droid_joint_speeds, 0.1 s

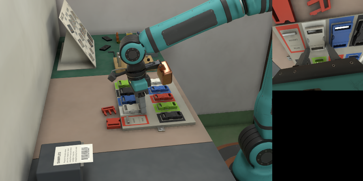R joints 12 -6 121 -2 73 167, 519 -104 28, -13 0 -99, 2 -100 0, 57. Camera 756 857 614, -20 -86 -47, -97 23 -1

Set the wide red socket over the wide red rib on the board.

[0.00, -0.03, -0.08, 0.00, 0.11, 0.00, 0.48]
